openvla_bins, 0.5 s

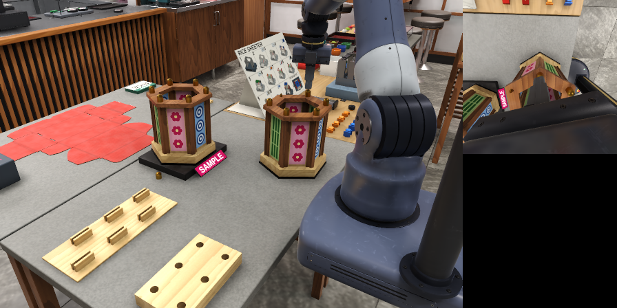R 244 -219 1159, 1 87 49, 97 12 -23, 0. Base. Camera 628, -1 -87 -49

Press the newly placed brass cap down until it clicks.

129 142 136 128 128 128 0 128 128 128
